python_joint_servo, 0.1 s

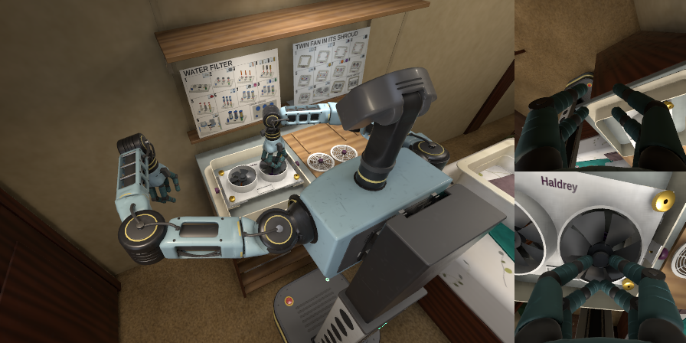R joints 88 9 -88 75 -87 94 -29, 472 18 114, -10 -1 -99, 10 -100 0, 18, tips 19 -17 131, 19 18 131, -19 6 128, -19 -7 127. L joints 116 74 -111 83 -74 97 -21, 456 446 179, -8 -15 -99, 86 -50 0, 32, tips 19 24 131, 19 -24 131, -19 -24 131, -19 24 131. Torso joints 650. Base. Camera -177 368 828, 65 -26 -72, -43 -90 -6
right.servo_j([1.537, 0.153, -1.537, 1.317, -1.520, 1.634, -0.500])
right.gripper.move(0.018)
right.move_thumb(0.019, -0.017, 0.131)
right.move_index(0.019, 0.018, 0.131)
right.move_middle(-0.019, 0.006, 0.128)
right.move_ring(-0.019, -0.007, 0.127)
left.servo_j([2.016, 1.283, -1.944, 1.440, -1.296, 1.702, -0.374])
left.gripper.move(0.032)
left.move_thumb(0.019, 0.024, 0.131)
left.move_index(0.019, -0.024, 0.131)
left.move_middle(-0.019, -0.024, 0.131)
left.move_ring(-0.019, 0.024, 0.131)
torso.move(0.650)
base.move(0.000, 0.000, 0.000)

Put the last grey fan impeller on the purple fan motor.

right.servo_j([1.524, 0.150, -1.550, 1.315, -1.531, 1.626, -0.499])
right.gripper.move(0.004)
right.move_thumb(0.019, -0.008, 0.128)
right.move_index(0.019, 0.004, 0.126)
right.move_middle(-0.019, 0.004, 0.126)
right.move_ring(-0.019, -0.006, 0.127)
left.move_middle(-0.019, -0.024, 0.130)
